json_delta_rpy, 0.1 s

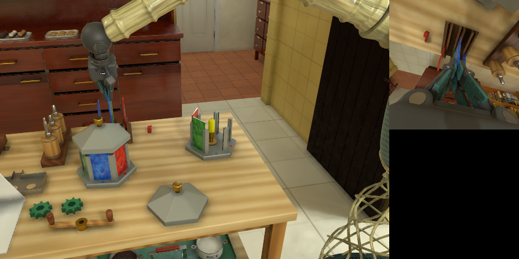R 1011 -270 195, 10 -41 -90, 97 24 0, 3. Camera 682 757 641, 3 -87 -50, -100 -3 0

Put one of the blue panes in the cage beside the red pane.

{"arm": {"position": {"x": -2.6, "y": -0.2, "z": 13.9}, "rotation": {"roll": -0.1, "pitch": 0.2, "yaw": 2.2}, "grip": 0.00}}
